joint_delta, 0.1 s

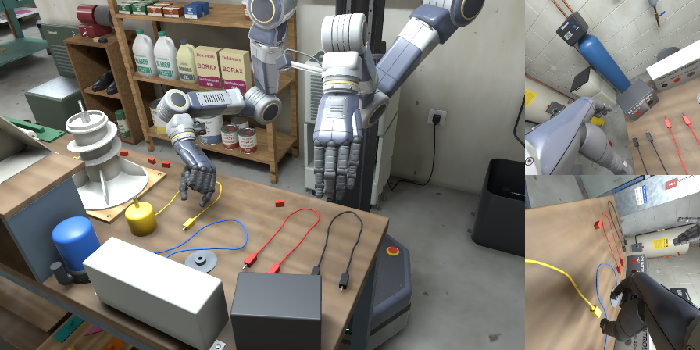R joints 103 13 -63 100 59 -87 -117, 415 -358 62, 55 -17 -82, 30 95 0, 24, tips 15 19 124, 15 74 125, 6 43 74, -10 40 66, -21 39 60. L joints -51 53 26 88 -37 -98 10, 532 -27 251, 0 0 -100, -100 0 0, 96, tips 15 12 123, 21 -106 124, 4 -106 125, -13 -107 122, -28 -104 102. Torso joints 595. Base. Camera 1137 28 675, -79 -23 -57, -23 97 -7

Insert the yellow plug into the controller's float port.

R498501500497499501499499t500502500i500498500m500500500r500500500l500500500 B500500500
